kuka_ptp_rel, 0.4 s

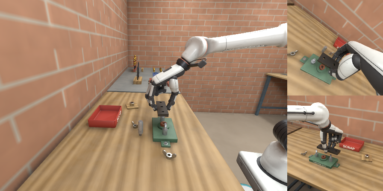R joints 11 -5 105 3 54 -41, 599 -36 959, 0 3 -100, 99 13 0, 38, tips 22 38 176, 34 97 178, 9 98 178, -14 61 79, -31 59 72. Torso joints 305. Base. Camera 592 552 1223, 15 -93 -35, -99 -16 2

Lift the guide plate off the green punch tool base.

PTP_REL {A1 9.96, A2 10.79, A3 -8.50, A4 9.55, A5 4.58, A6 -14.30}
GRIP(23.6)
